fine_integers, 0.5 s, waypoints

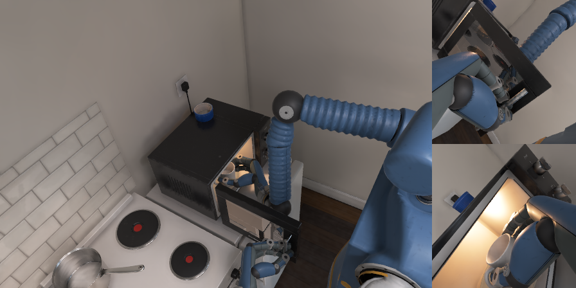R 730 -133 989, 96 21 -20, 22 -98 0, 70, tips 26 25 198, 37 120 200, 7 121 199, -22 120 193. L 337 92 1003, -54 -81 -22, -83 55 0, 0, tips 27 -61 197, 38 -83 199, 7 -89 198, -22 -89 193. Camera 89 637 2138, 47 -54 -70, -82 -55 -13
73027,-13251,98866,-23135,-2597,-18976,6989,2615,2467,19779,3673,12024,19953,709,12068,19928,-2205,11996,19316,33670,9245,100260,8735,-16265,6996,0,2722,-6115,19731,3777,-8325,19943,726,-8865,19844,-2177,-8875,19297

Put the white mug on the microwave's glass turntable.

81915,-13192,97836,-23205,-2629,-18876,5507,2837,6080,19080,3668,9888,19556,702,11052,19722,-2173,11656,19280,33456,9121,100562,8681,-16110,7014,0,3386,-9224,18518,3585,-6260,19024,814,-7991,19509,-2196,-8478,19179
